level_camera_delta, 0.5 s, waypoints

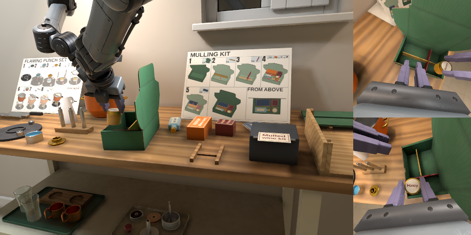R -210 202 791, 0 78 62, 98 12 -15, 41. L -242 170 908, 61 79 2, 3 0 -100, 18. Base. Camera 336, -2 30 95, 100 6 0

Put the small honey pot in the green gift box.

R499508505501500500495 L500500500500500500500 B500500500
